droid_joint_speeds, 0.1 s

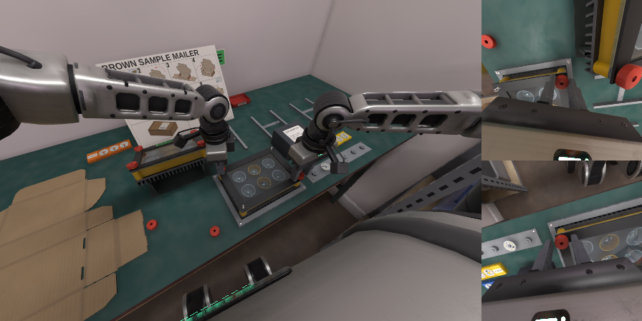R joints 73 82 -87 134 -101 81 48, 297 -298 75, 0 0 -100, -8 100 0, 36. L joints 101 -7 -116 78 109 -66 152, 412 -89 76, 0 0 -100, 96 -28 0, 24. Torso joints 353. Base. Head -23 50. Camera 111 -30 462, 59 -25 -77, -39 -92 0

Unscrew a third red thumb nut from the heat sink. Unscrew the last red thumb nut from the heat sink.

[-0.15, 0.01, 0.15, 0.04, -0.06, 0.01, 2.23, 0.67, 0.00, 0.00, 0.00, 0.00, 0.00, 0.00, 0.00, 0.83, -0.002, 0.000, 0.000, 0.00, 0.00, 0.00]
